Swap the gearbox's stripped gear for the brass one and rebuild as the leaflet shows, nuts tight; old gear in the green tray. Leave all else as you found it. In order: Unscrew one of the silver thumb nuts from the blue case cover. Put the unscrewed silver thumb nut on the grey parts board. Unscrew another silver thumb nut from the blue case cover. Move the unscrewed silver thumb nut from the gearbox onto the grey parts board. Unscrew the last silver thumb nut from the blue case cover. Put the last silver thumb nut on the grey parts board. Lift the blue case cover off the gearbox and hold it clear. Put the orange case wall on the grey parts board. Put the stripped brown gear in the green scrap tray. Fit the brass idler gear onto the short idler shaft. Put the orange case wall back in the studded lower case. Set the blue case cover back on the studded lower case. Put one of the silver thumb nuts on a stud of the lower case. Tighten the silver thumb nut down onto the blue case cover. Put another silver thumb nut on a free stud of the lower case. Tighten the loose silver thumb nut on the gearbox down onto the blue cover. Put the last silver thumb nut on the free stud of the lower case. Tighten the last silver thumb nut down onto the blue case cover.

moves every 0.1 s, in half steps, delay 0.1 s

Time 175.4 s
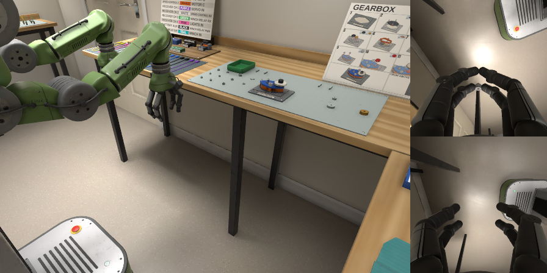C534 R463607453500600500437500422066t518459647i518541647m482541647r482459647e417565395 L400605512500600500411500455000t518507645i518493644m482487646r482513646e346556458

R497468499e501470502 L499468498e501468502
R497468499e501470502 L499468498e501470502
R500468500e501470502 L499468498e501470502
R499470498e501470502 L499470498e501472502
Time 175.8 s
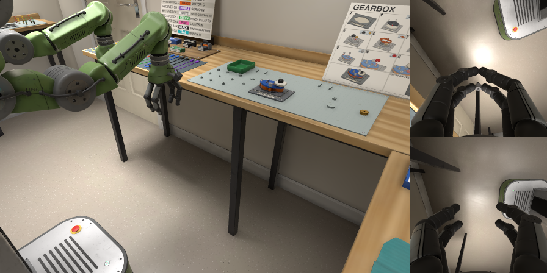C534 R463600454500600500437500422066t518459647i518541647m482541647r482459647e417559395 L400599512500600500411500455000t518507645i518493644m482487646r482513646e346550458

R499470498e501470502 L499470498e501472502
R499470498e501472502 L497470499e501470502
R499466498e501470502 L497468499e501470502
R499468498e501470502 L499468498e501470502
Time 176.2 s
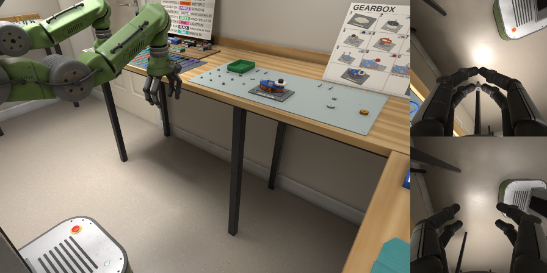C534 R463594454500600501437500422066t518459647i518541647m482541647r482459647e417552395 L400592512500600500411500455000t518507645i518493644m482487646r482513646e346544458

R499468498e501470502 L499468498e501470502
R499470498e501472502 L499470498e501470502
R499470498e501470502 L499470498e501472502
R497470499e501470502 L499470498e501472502
